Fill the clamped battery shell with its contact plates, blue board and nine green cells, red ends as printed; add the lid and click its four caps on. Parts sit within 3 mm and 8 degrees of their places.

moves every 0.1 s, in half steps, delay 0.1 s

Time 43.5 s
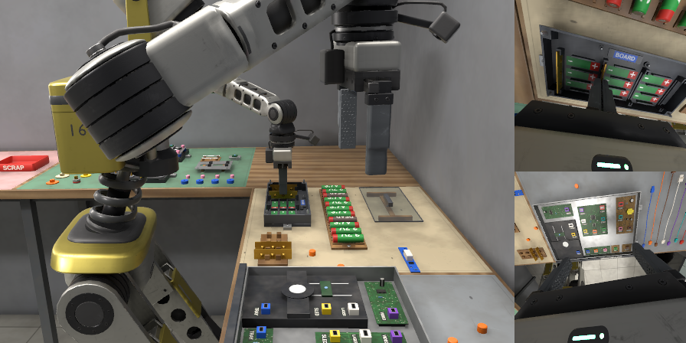C517 R528541388500600500508500400110e472517355 L513609564500600500494500400001e462534610

L500506500
hold
hold
L500502500500500500510
L500502500500500500509
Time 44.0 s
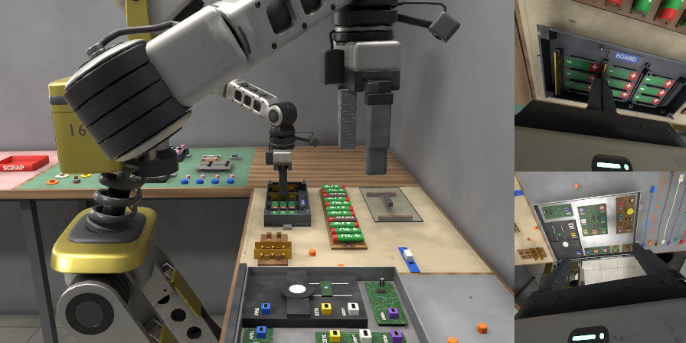C517 R528541388500600500508500400110e472517355 L513610564500600500495500400001e462534610

hold
hold
L500494500
L500484500
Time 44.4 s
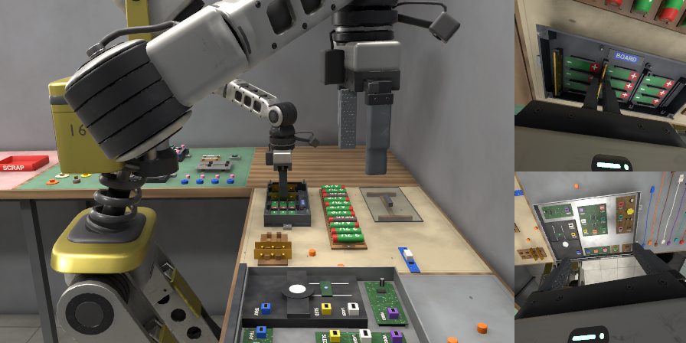C517 R528541388500600500508500400110e472517355 L513611564500600500495500400010e462535610

L498466496
L499446486
L497448460500500500514
L492472425
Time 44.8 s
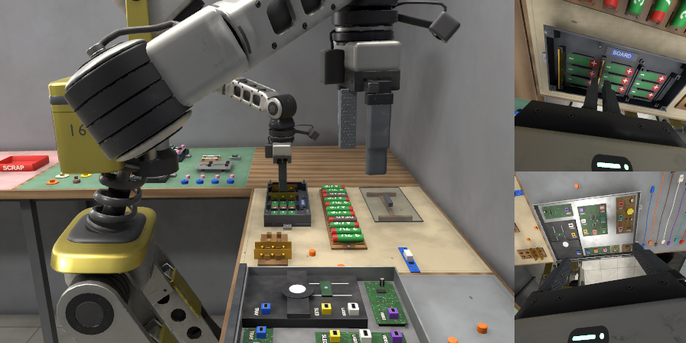C517 R528541388500600500508500400110e472517355 L513602562500600500495500400010e463533610

L489492403
L490498395e593510465
L488500395e598510455
L488500395e598512445
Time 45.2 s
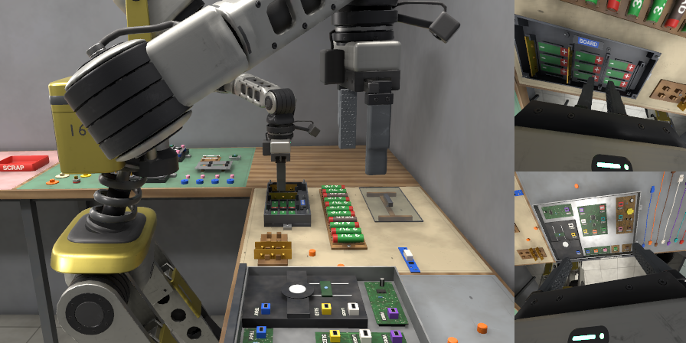C517 R528541388500600500508500400110e472517355 L511600541500600500494500400024e481535603

L488500395e597514435
L488498395e594514427
L488498395e589516414
L488500395e581516406
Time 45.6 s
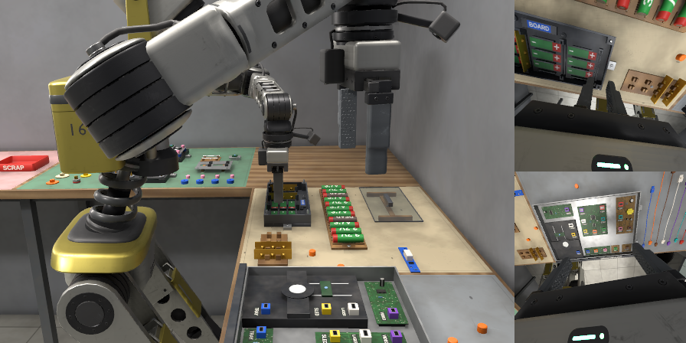C517 R528541388500600500508500400110e472517355 L508600522500600500494500400024e497537592

L488500397
L490500395
L489502401
L489506411
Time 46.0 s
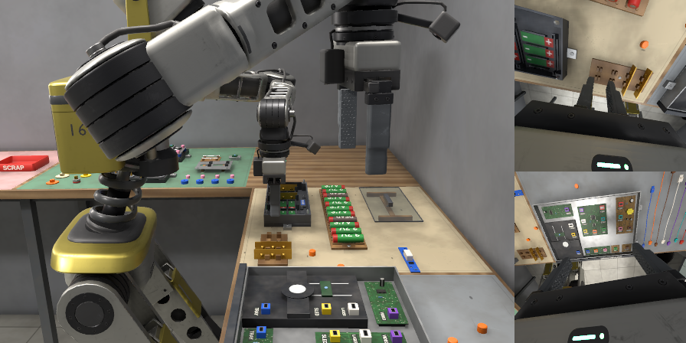C517 R528540388500600500508500400110e472517355 L506600499500600500495500400024e512541571

L493512435
L496520468
L499520492
hold
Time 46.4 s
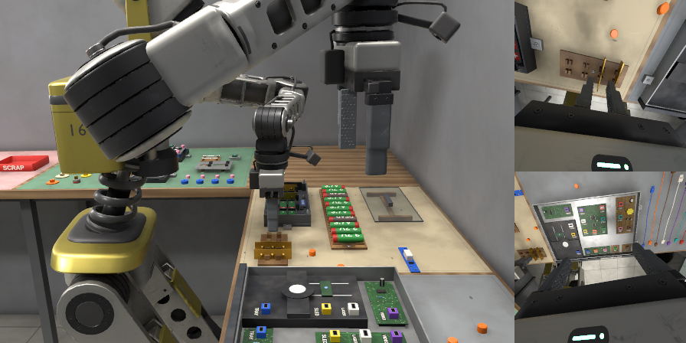C517 R528541388500600500508500400110e472517355 L504602485500600500495500400024e517544556

L500502500
hold
hold
hold
L500516500
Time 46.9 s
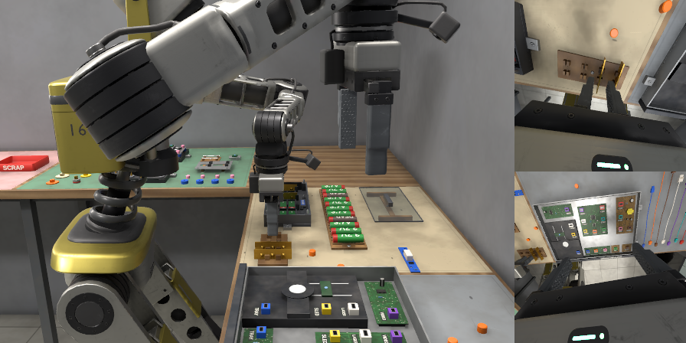C517 R528541388500600500508500400110e472517355 L504604485500600500495500400024e517545556

L500532500
L500536500
L500528500
L500518500
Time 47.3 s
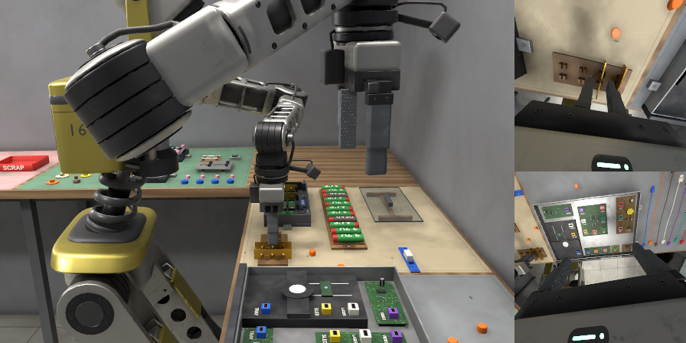C517 R528541388500600500508500400110e472517355 L504609485500600500495500400024e516548556

hold
L500500500
L500498500500500500476
hold
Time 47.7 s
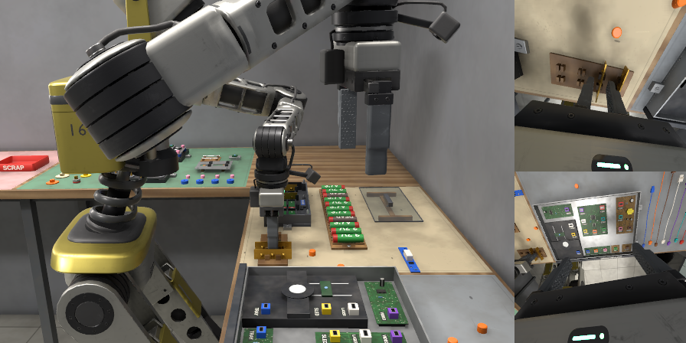C517 R528541388500600500508500400110e472517355 L504611485500600500495500400024e516549556

hold
L500500500
L500498500
L500482500e504484496
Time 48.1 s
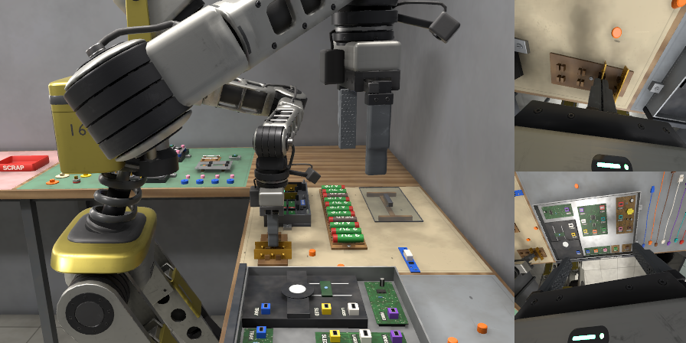C517 R528541388500600500508500400110e472517355 L504611485500600500495500400001e516549556

L500464504
L504452526
L508448553
L510464579
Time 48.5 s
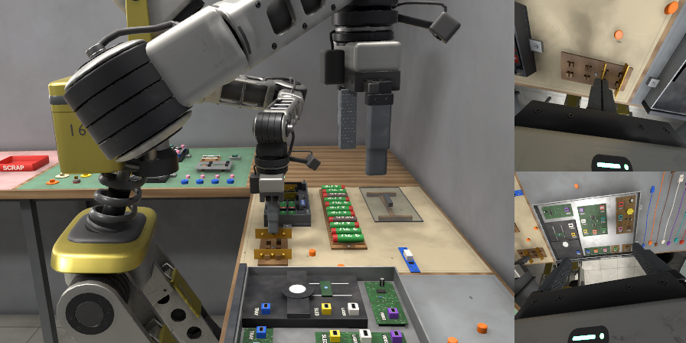C517 R528541388500600500508500400110e472517355 L505602491500600500495500400001e516543562

L513488597
L514500605
L514500607
L514498605e423478596
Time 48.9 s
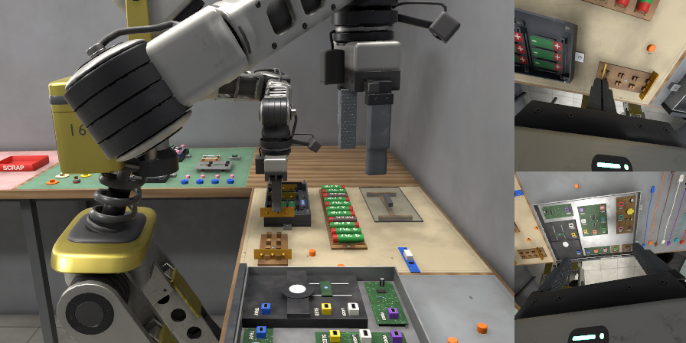C517 R528541388500600500508500400110e472517355 L508600512500600500494500400001e504539584

L514500605e417474584
L512500605
L512500603
L513508593
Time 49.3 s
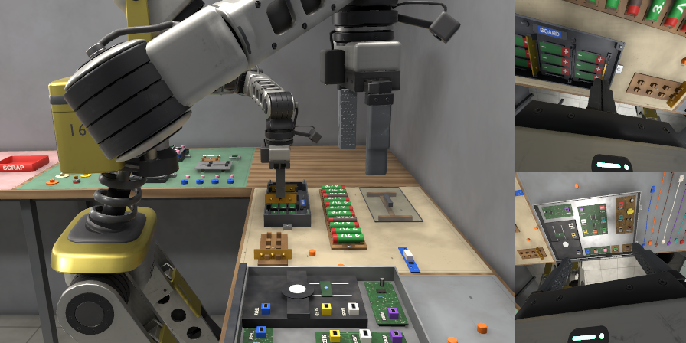C517 R528541388500600500508500400110e472517355 L511600535500600500494500400001e484535601

L512516577
L505524546
L501524516
L500516502
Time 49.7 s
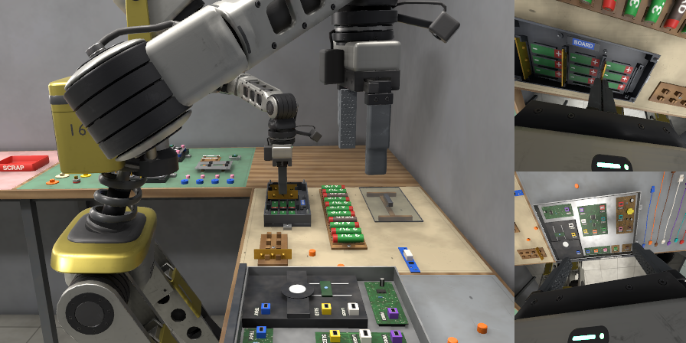C517 R528541388500600500507500400110e472517355 L512604545500600500494500400001e475535606

hold
hold
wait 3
L502504498
L502508498
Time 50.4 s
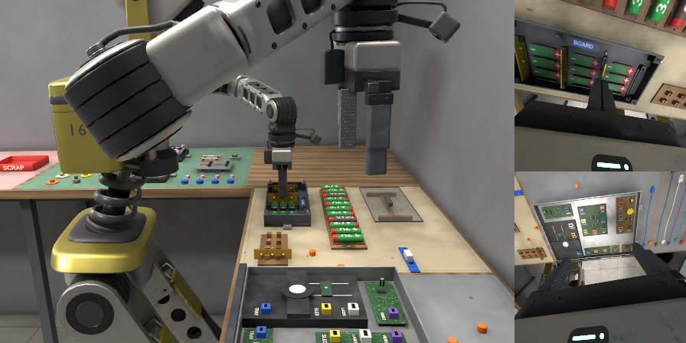C517 R528541388500600500508500400110e472517355 L512605545500600500494500400001e476536606

L500510500
L500510502
L500510502
L500510500
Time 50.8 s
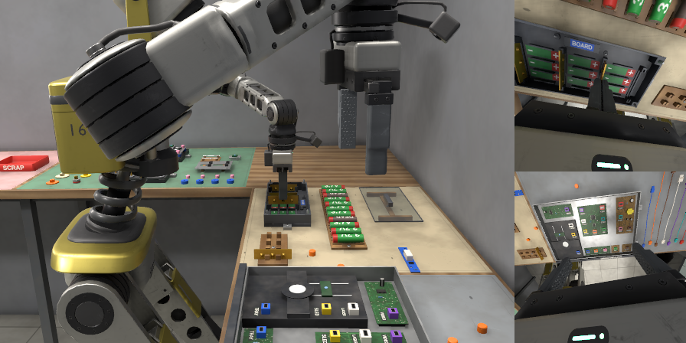C517 R528541388500600500508500400110e472517355 L512607545500600500494500400001e476536606

L500512500
L500510500
L500510500
L500508500
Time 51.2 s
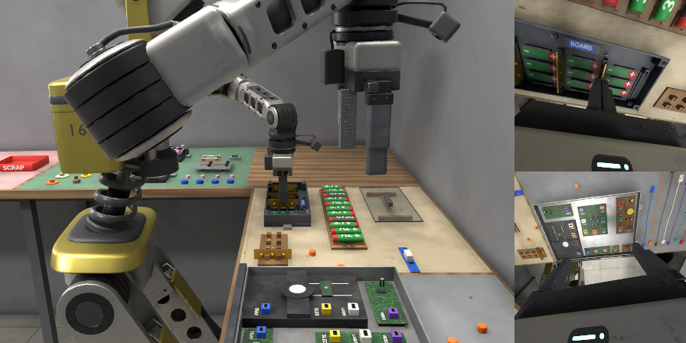C517 R528541388500600500508500400110e472517355 L512609545500600500495500400001e476537605

L500508500
L500506500
hold
hold
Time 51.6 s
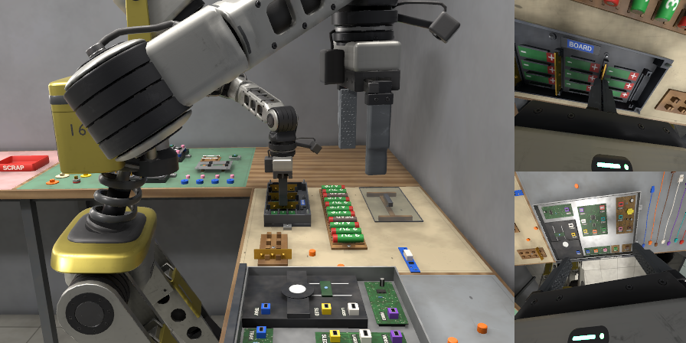C517 R528541388500600500508500400110e472517355 L512610545500600500495500400001e476538605

L500502500500500500510
L500502500500500500509
hold
hold
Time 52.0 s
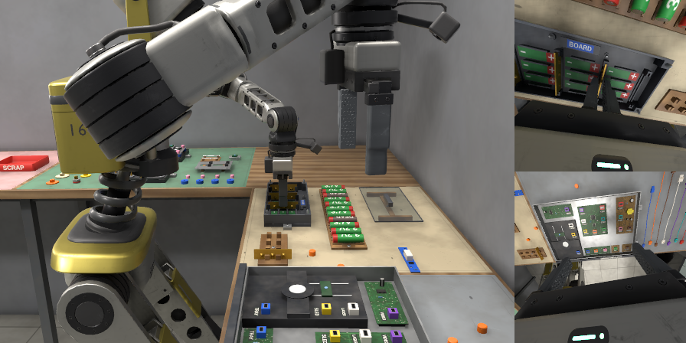C517 R528541388500600500508500400110e472517355 L512611545500600500495500400010e476538605

L500494500
L500484500
L498466494
L497446484
L495448458502500500514
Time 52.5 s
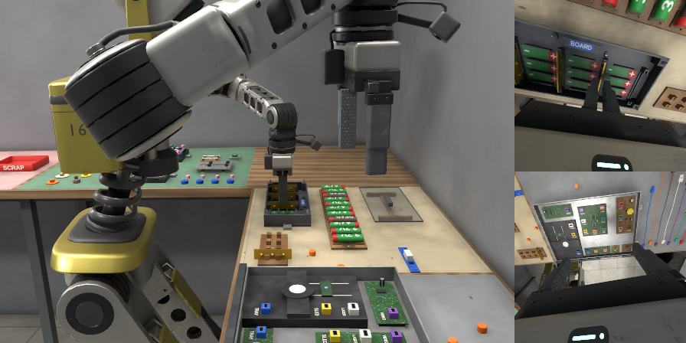C517 R528541388500600500508500400110e472517355 L512606544500600500495500400010e476536605

L492472423e573494463
L489492401
L488498393
L486500393
